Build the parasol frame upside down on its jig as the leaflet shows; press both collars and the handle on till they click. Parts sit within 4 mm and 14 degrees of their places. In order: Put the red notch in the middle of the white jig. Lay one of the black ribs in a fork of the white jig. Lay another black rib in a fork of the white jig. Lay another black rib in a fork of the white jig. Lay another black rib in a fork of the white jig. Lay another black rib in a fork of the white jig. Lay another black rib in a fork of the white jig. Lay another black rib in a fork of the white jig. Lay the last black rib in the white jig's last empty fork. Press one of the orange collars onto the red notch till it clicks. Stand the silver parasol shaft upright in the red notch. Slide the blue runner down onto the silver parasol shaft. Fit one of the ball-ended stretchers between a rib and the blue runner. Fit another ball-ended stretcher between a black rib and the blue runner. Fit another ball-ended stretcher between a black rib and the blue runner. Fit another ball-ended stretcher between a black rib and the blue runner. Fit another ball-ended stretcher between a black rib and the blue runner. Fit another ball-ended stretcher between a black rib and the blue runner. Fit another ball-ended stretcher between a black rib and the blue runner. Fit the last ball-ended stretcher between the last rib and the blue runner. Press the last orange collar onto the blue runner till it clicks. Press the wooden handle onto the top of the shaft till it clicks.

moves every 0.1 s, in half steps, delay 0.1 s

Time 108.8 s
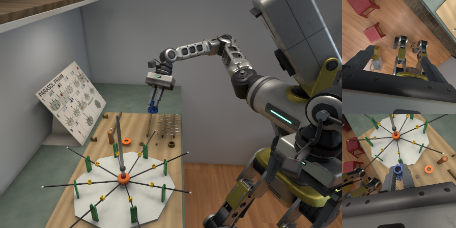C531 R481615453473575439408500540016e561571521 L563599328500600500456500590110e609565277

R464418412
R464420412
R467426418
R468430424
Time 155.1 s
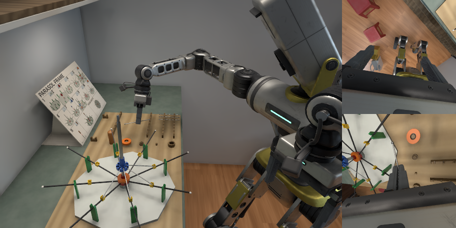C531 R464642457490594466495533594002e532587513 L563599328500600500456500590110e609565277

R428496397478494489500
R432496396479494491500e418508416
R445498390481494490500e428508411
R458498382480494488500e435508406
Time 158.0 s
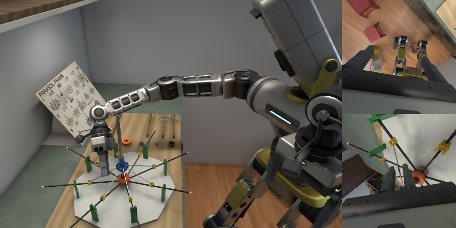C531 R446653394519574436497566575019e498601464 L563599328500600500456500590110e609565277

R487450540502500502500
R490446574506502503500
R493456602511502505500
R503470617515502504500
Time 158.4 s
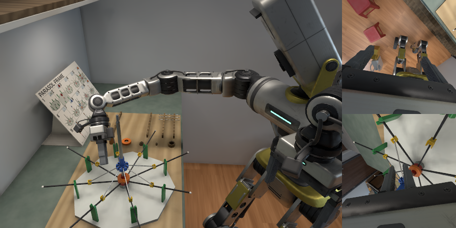C531 R444645403518576437496564577019e498595470 L563599328500600500456500590110e609565277

R522486618519502504500
R549496613521504505500
R572502599521504505500e564478602
R590506585519502504500
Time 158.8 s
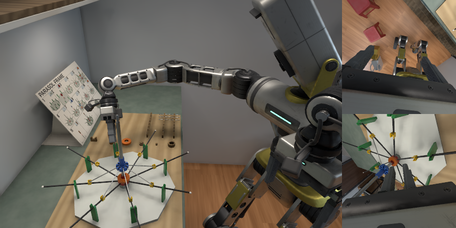C531 R449641427514584447496554584019e506591488 L562599328500600500456500590110e609565277

R599508576518502502500
R602508573520502501500
R602506573521502503500
R602508573519502504500
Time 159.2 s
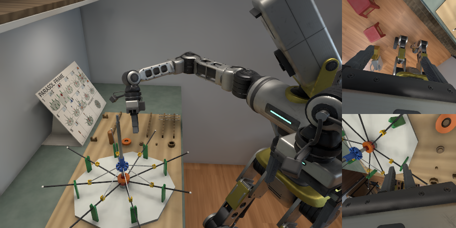C531 R469642445510591460497541591019e524588507 L563599328500600500456500590110e609565277

R595508580518502502500
R579510594520502501500
R561514609520502499500e589494533
R542514618520504499500e578498522
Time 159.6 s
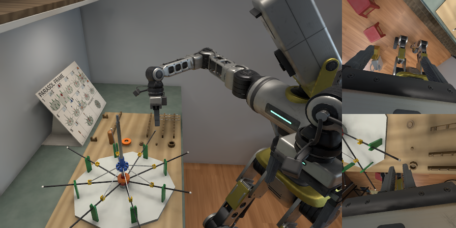C531 R489644463506596473497527596019e545586519 L563599328500600500456500590110e609565277

R528514623520504499500e566494513
R523516626520502499500e556490509
R521518626520502499500e553494507
R520522624520502499500
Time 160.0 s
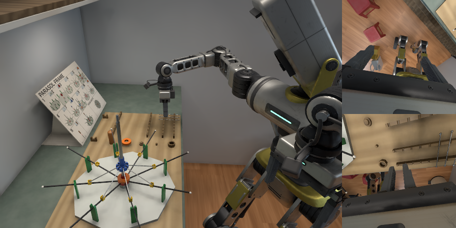C531 R496647489506599487500513599019e560584522 L563599328500600500456500590110e609565277

R519534611518502500500
R514562579512502500500
R506576544508502501500
R502568518
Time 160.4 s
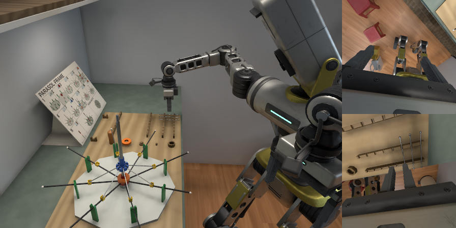C531 R501655512506600499501501600019e567583523 L563599328500600500456500590110e609565277

R501546504e488508500
R500522500
hold
hold
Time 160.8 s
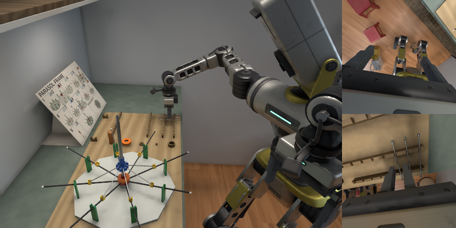C531 R501666514505600500502500600019e564584523 L563599328500600500456500590110e609565277

hold
R500514498
R502528498
R502532498
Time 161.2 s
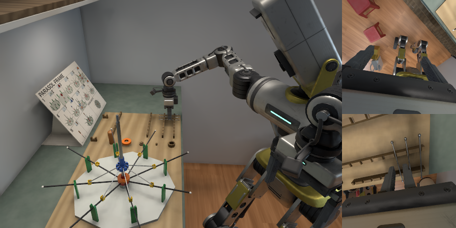C531 R501668514505600500502499600019e564584523 L563599328500600500456500590110e609565277

R502526500
R502514500
R500504500500500500481
hold
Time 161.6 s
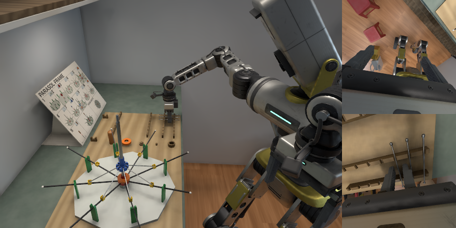C531 R501672514505600500502499600019e562584522 L563599328500600500456500590110e609565277

hold
hold
R500496500
R500474500
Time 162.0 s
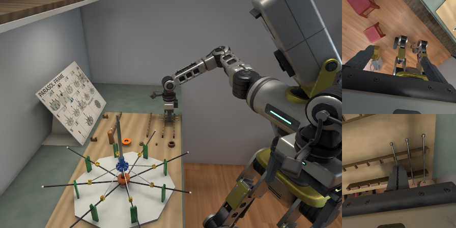C531 R501672514506600500502499600002e562584522 L563599328500600500456500590110e609565277

R498448500
R498420500e531496502
R497402494498500500500e524500501
R487400476496502499500
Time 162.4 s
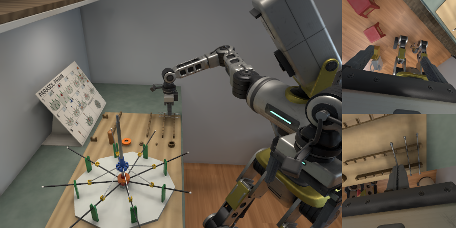C531 R501659514505600500502499600002e566583523 L563599328500600500456500590110e609565277

R473412451494506497500
R458446423489510493500
R449478404485512492500
R444496394483512492500
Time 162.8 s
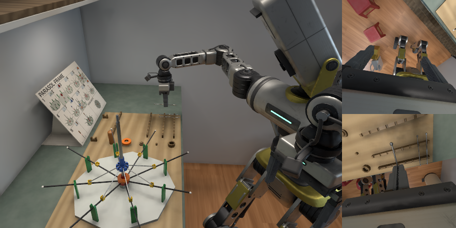C531 R494643501508600494507506600002e562583522 L563599328500600500456500590110e609565277

R443500392483514494500
R443500392485514494500
R444498394485514494500
R444498394483512494500
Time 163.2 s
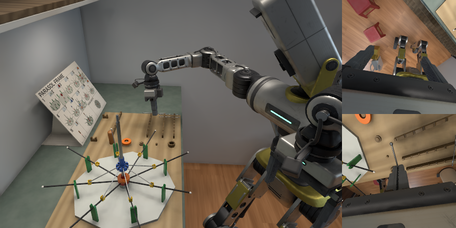C531 R482643478512598482518516597002e544585518 L563599328500600500456500590110e609565277

R444500394483512494500
R444500394483514494500
R444500394485514494500
R444498394485514496500e432506446
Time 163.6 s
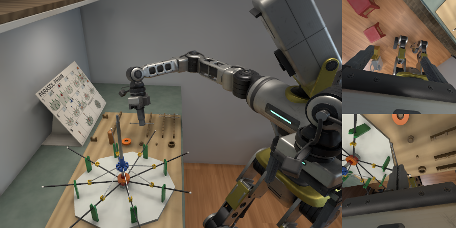C531 R470643456514594468528527592002e527588510 L563599328500600500456500590110e609565277

R444498394483514496500e434504440
R442498397483514494500e439506435
R442500397485514494500
R442498395485514496500
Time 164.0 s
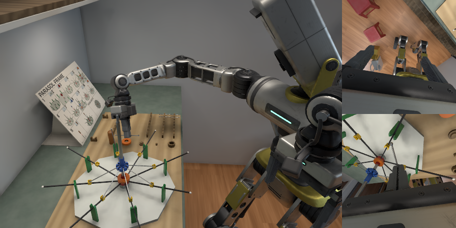C531 R458643433515589457539535585002e512590496 L563599328500600500456500590110e609565277

R444500396483514496500
R451506402485512496500
R460516412487510496500
R480528444492506497500
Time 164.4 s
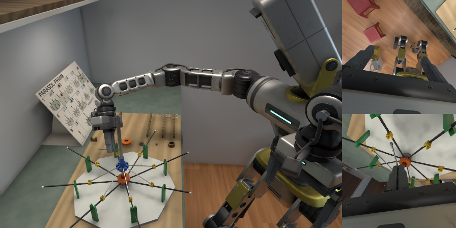C531 R446644411514583446548542577002e502593479 L563599328500600500456500590110e609565277

R501534476
R505522495
hold
R500502502
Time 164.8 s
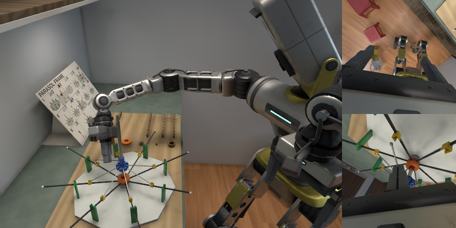C531 R446649406514581443550544575002e500597473 L563599328500600500457500590110e609565277

hold
hold
hold
R502508502
R503518504500498500500
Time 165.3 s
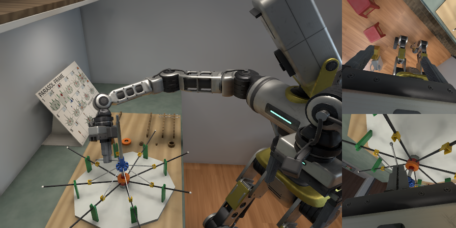C531 R446649406514581443550544575002e500597473 L563599328500600500456500590110e609565277

R500522502
R500520500e499502496
R500512500
hold
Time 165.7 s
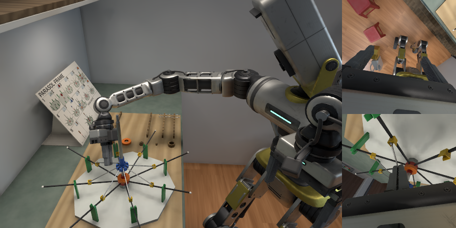C531 R446653406515581444549544575002e500598473 L563599328500600500456500590110e609565277

hold
R500500500500500500517
hold
hold
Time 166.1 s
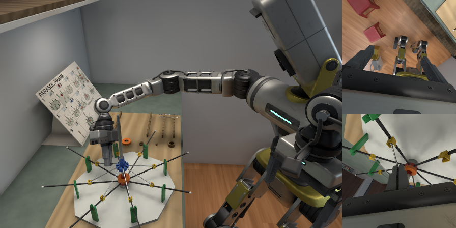C531 R446654406514581444549544575016e500598473 L563599328500600500456500590110e609565277

hold
R500498502
R496478513
R493456527
R511446551504496501500
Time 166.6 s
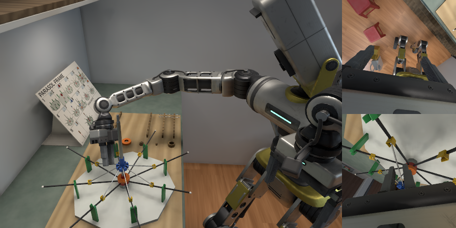C531 R446653407515581444549544575019e500597473 L563599328500600500456500590110e609565277

R536452572508492501500
R561472583510490503500
R578490585512488502500
R586500585514488502500
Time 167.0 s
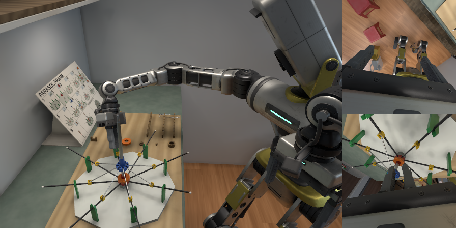C531 R452642421515584448545541580019e506592487 L563599328500600500456500590110e609565277

R588504585514486502500
R590504585514486500500
R588504585514486500500
R586504585516486502500
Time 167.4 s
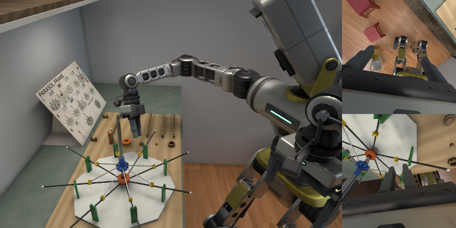C531 R471643439518589459536533587019e520590504 L563599328500600500456500590110e609565277

R584504588516486502500
R575506595514486502500
R562508605514486502500e580490540
R545510611514486502500e571494531
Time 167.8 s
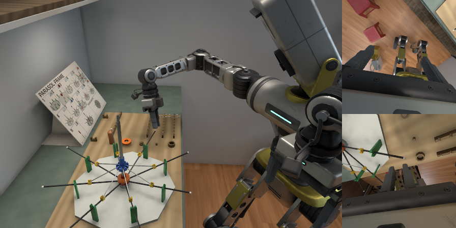C531 R488643458519594471527523593019e537586515 L563599328500600500456500590110e609565277

R529510615515486504500e565492522
R520512620515486504500e557492517
R518514623515486504500
R516512619513486506500
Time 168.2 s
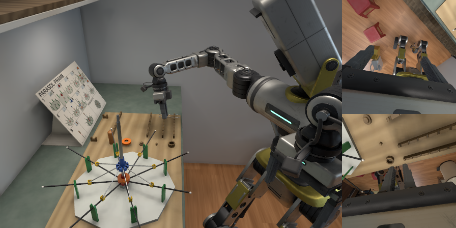C531 R496646483518597483516514598019e552584521 L563599328500600500457500590110e609565277

R518514619515488506500
R515520617515488504500
R514530609513488504500
R510554579510490503500e514504502
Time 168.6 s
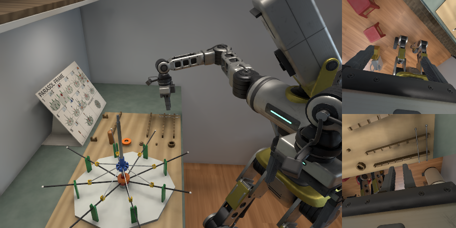C531 R500649509516599494507505600019e561582522 L563599328500600500456500590110e609565277

R506574546506496503500
R500570516
R501552504502500500500
R500526498
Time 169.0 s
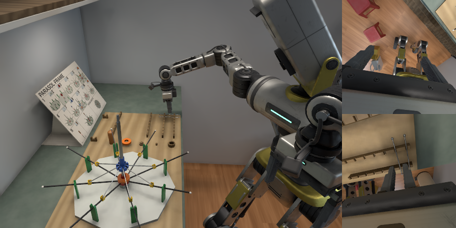C531 R501662521514599500502500600019e561583522 L562599328500600500456500590110e610564277

hold
R500500500
hold
R500502500
R500514500
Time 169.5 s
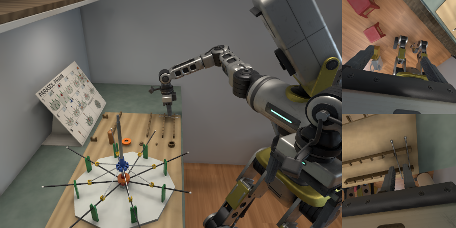C531 R501666521514599500502500600019e560583522 L563599328500600500456500590110e610564277

R500526500
R502530500
R502526500
R502516500
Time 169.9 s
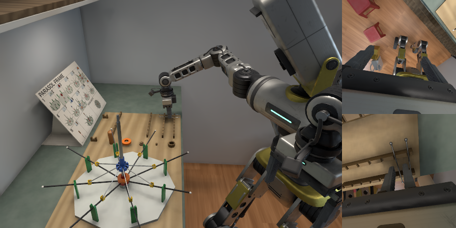C531 R501670521514599500502500600019e558584522 L563599328500600500456500590110e610564277

R500504500500498502481
R500500500
R500500500500500500500
hold
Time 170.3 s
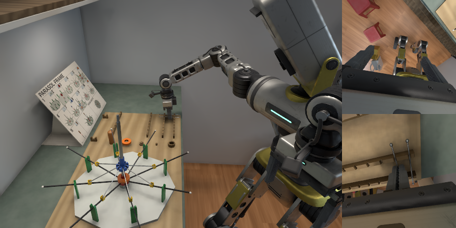C531 R501672520513599500501500600002e558584522 L563599328500600500456500590110e610564277

R500496500
R500472500
R500444500
R498414498e533498504
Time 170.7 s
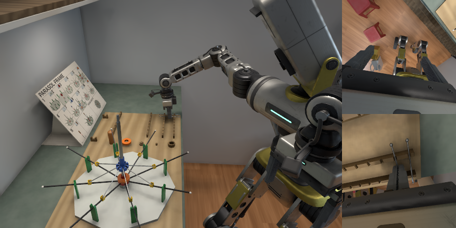C531 R501670520514599500502500600002e559583522 L562599328500600500456500590110e609564277

R495398493500502498500
R486400470497510496500
R474416441495518495500
R460450412495528493500
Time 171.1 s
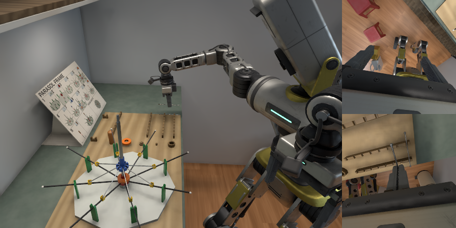C531 R500650518514599499505500600002e563582522 L563599328500600500456500590110e609564277

R452480393492534489500
R449496386492536489500
R449500386493536491500
R449500388493536491500
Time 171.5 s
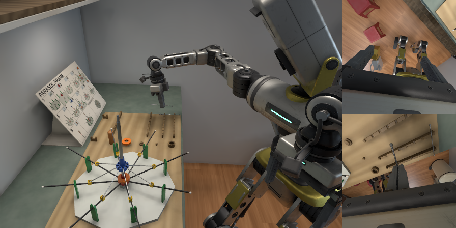C531 R491643497520598491528503596002e549584520 L562599328500600500456500590110e609564277

R449500388493538491500
R449500386493538491500
R449498386493538491500
R447498388493536491500
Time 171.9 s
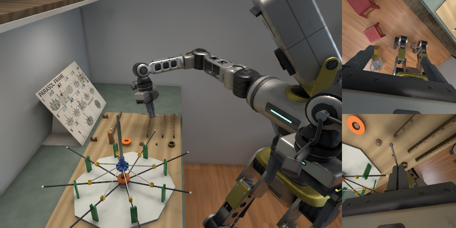C531 R480643472523595480553505585002e533586513 L563599328500600500456500590110e609564277

R447500388493536493500
R447500388493536493500
R447500388493538491500
R447500388493538491500
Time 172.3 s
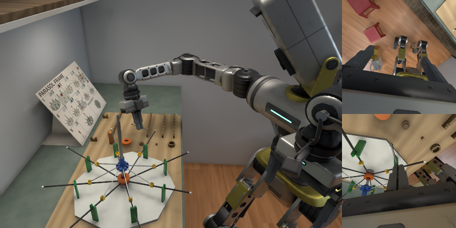C531 R468643448522593470574504567002e518590502 L563599328500600500456500590110e609564277

R449500388493536493500e447502434
R452506393495534493500e455504433
R459512407495530495500e464508440
R477528436496518497500
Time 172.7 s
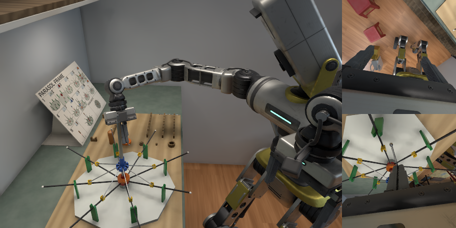C531 R457643424519589460589501545002e506592487 L563599328500600500456500590110e609565277

R494534467498508500500
R500526488
hold
hold
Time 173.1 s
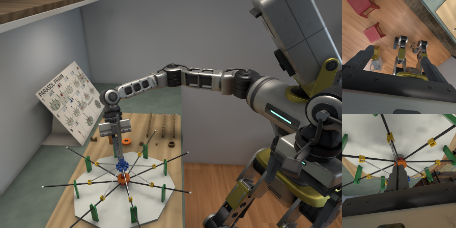C531 R455649415517588457593500537002e503594481 L563599328500600500456500590110e609565277

hold
hold
hold
R500500502
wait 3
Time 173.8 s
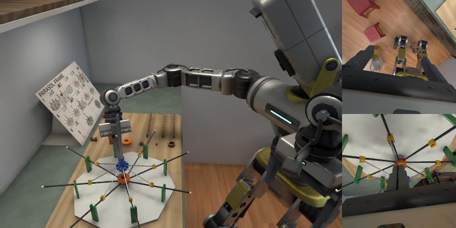C531 R454649415517589457593500537002e503594481 L563599328500600500456500590110e609565277

R500510498500498500500
R502518498
R502522498
R500520500
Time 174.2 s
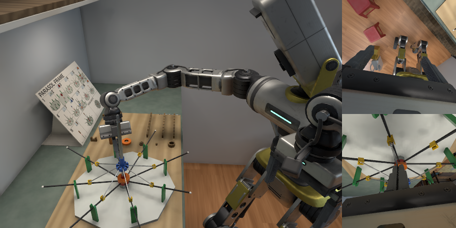C531 R455652415517588457593500538002e503595481 L563599328500600500456500590110e609565277

R500512500
R500504500
hold
hold
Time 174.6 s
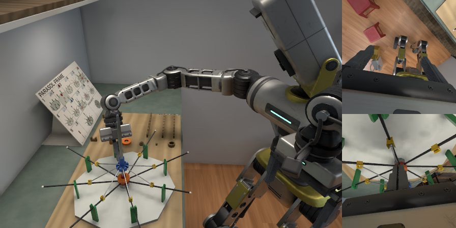C531 R455654414517588457593500538002e503596481 L563599328500600500456500590110e609565277

R500500500500500500517
hold
hold
hold
R497486506
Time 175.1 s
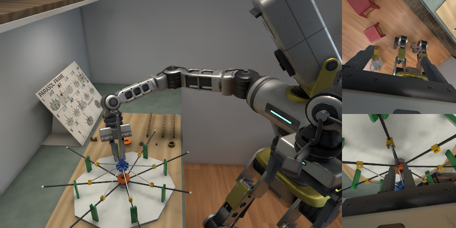C531 R455654414517589457593500538019e503596481 L563599328500600500456500590110e609565277

R492462517
R503444540500494500500
R531444565504484501500
R557462583507476505500
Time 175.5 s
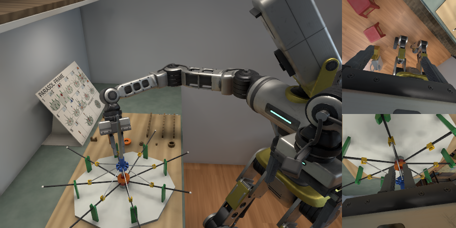C531 R455647419518589457592500539019e504594483 L562599328500600500456500590110e609565277

R577486591509470507500
R589500593509466505500
R591504593509464505500
R591506593509464507500
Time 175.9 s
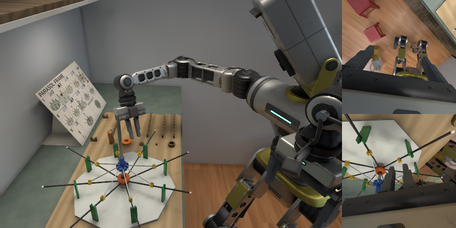C531 R470642437522592467582502557019e515590499 L563599328500600500456500590110e609565277

R589506593509464507500
R582506600509464505500
R567508608509464507500
R548510617507464507500e582484542
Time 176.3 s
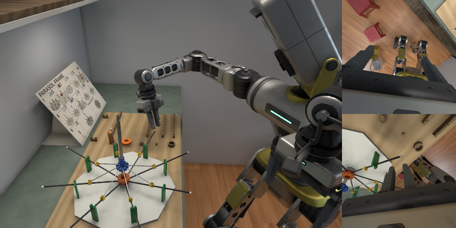C531 R488643458523595479564501577019e532587513 L563599328500600500456500590110e609565277

R532512623505464509500e575492530
R520512624505466509500
R517512625505466509500
R517512625505466509500
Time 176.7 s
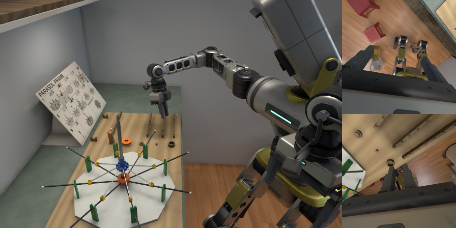C531 R496645484521597488542502591019e550584520 L563599328500600500456500590110e609565277

R517512625504466512500
R515514625504466512500
R514520623506466511500e543500504
R512538603505470509500
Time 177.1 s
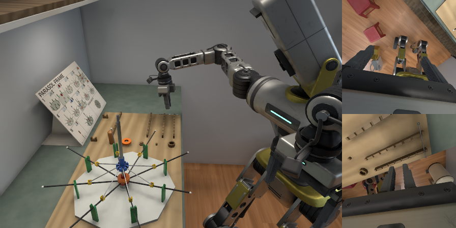C531 R499648511515599495518502598019e562581522 L563599328500600500456500590110e609565277

R507566570503478506500
R503576538503488504500
R500566514
R500542502
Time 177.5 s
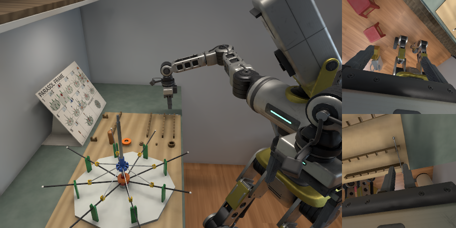C531 R501658527511599499503500600019e564583522 L563599328500600500456500590110e609565277

R500518498
hold
hold
hold
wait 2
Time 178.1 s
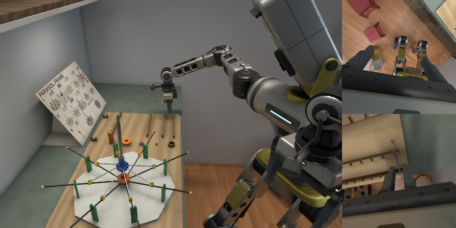C531 R501666528510600500502500600019e562583522 L563599328500600500456500590110e609565277

R500500498
hold
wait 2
R502514500
R502528500
